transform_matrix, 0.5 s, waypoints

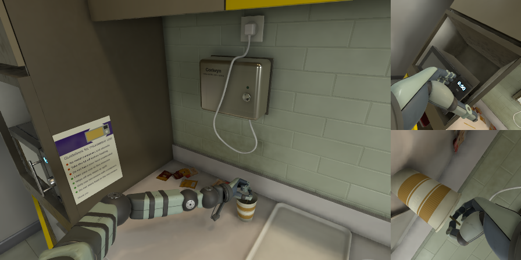R 323 -800 123, -47 -83 -32, 86 -51 5, 1, tips 14 28 90, 16 45 92, 6 37 54, -9 35 49. L 564 94 346, -1 -100 -1, -100 1 4, 81, tips 13 10 103, 18 -89 104, 3 -89 105, -11 -90 102. Camera -195 -344 707, 83 -37 -43, -42 -90 -4
right matrix: 0.204 0.861 -0.467 0.323 0.247 -0.506 -0.826 -0.800 -0.947 0.053 -0.316 0.123; gripper: 0.001; thumb: 0.014 0.028 0.090; index: 0.016 0.045 0.092; middle: 0.006 0.037 0.054; ring: -0.009 0.035 0.049
left matrix: 0.043 -0.999 -0.011 0.564 -0.006 0.010 -1.000 0.094 0.999 0.043 -0.006 0.346; gripper: 0.081; thumb: 0.013 0.010 0.103; index: 0.018 -0.089 0.104; middle: 0.003 -0.089 0.105; ring: -0.011 -0.090 0.102

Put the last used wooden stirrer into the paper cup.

right matrix: 0.204 0.861 -0.467 0.323 0.247 -0.507 -0.826 -0.800 -0.947 0.053 -0.316 0.123; gripper: 0.007; thumb: 0.014 0.026 0.090; index: 0.014 0.053 0.092; middle: 0.006 0.036 0.061; ring: -0.009 0.034 0.054
left matrix: 0.042 -0.999 -0.010 0.564 -0.006 0.010 -1.000 0.094 0.999 0.042 -0.005 0.347
